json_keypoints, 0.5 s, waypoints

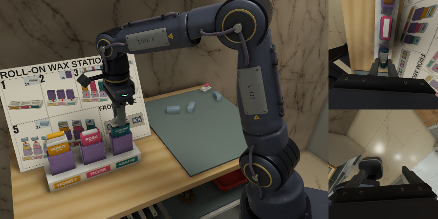R 434 -296 256, 0 0 -100, 0 -100 0, 110. L 104 613 150, 0 0 -100, 71 71 0, 23. Base. Camera -472 318 595, 81 23 -54, 29 -96 3
{"right": {"points": [434.3, -295.8, 376.4, 434.0, -230.9, 256.3, 434.0, -360.9, 256.4]}, "left": {"points": [104.9, 613.5, 270.3, 119.8, 628.6, 150.2, 89.2, 598.1, 150.4]}, "base": [0.0, 0.0, 0.000]}

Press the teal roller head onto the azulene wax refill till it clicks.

{"right": {"points": [433.9, -297.1, 376.1, 433.8, -232.1, 256.1, 433.8, -362.1, 256.1]}, "left": {"points": [104.5, 612.4, 253.6, 111.3, 619.3, 133.6, 97.2, 605.2, 133.6]}, "base": [0.0, 0.1, 0.000]}
